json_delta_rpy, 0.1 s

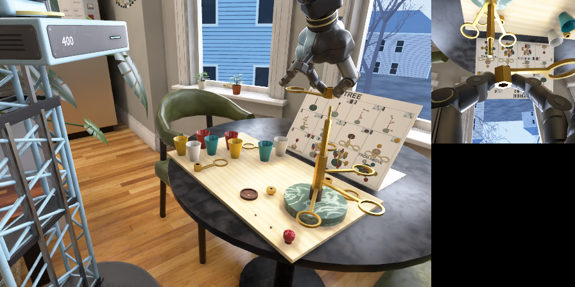R 728 153 357, 32 44 -84, -73 68 8, 17, tips 0 -22 175, 30 119 162, 0 19 177, -30 126 155. Base. Camera 531 -562 513, -11 91 -41, 99 12 -1

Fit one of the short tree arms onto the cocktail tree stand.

{"arm": {"position": {"x": 0.7, "y": -6.5, "z": -0.9}, "rotation": {"roll": 0.0, "pitch": 0.0, "yaw": -1.6}, "grip": 0.02}}
